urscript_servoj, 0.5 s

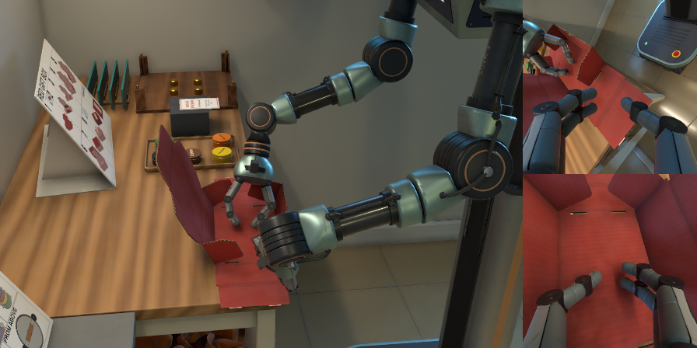R joints 7 -10 64 30 -62 -8, 471 -19 21, 19 58 -79, 98 -12 15, 25, tips 0 -19 143, 12 24 146, -12 21 145. L joints 8 17 69 59 -87 -77, 434 214 75, -3 -67 -74, -44 67 -60, 31, tips 0 23 143, 12 -25 145, -12 -25 146. Torso joints 915. Base. Camera 554 1179 834, -8 -86 -50, -100 10 0
servoj([0.1171, -0.1705, 1.1252, 0.5171, -1.0746, -0.1409]) # right
rq_move(205) # right
set_thumb([0.000, -0.019, 0.143]) # right
set_index([0.012, 0.024, 0.146]) # right
set_middle([-0.012, 0.021, 0.145]) # right
servoj([0.1332, 0.2931, 1.2070, 1.0285, -1.5099, -1.3403]) # left
rq_move(192) # left
set_thumb([0.000, 0.023, 0.143]) # left
set_index([0.012, -0.025, 0.145]) # left
set_middle([-0.012, -0.025, 0.146]) # left
set_torso([0.915])
set_base([0.000, 0.000, 0.0000])

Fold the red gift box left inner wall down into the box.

servoj([0.1252, -0.1652, 1.0905, 0.5201, -1.0664, -0.1436]) # right
rq_move(190) # right
set_thumb([0.000, -0.025, 0.145]) # right
set_middle([-0.012, 0.024, 0.147]) # right
servoj([0.0252, 0.3391, 1.3337, 1.0223, -1.4329, -1.7704]) # left
rq_move(164) # left
set_thumb([0.000, 0.032, 0.146]) # left
set_index([0.012, -0.031, 0.146]) # left
set_middle([-0.012, -0.031, 0.146]) # left
set_base([0.000, 0.000, 0.0002])
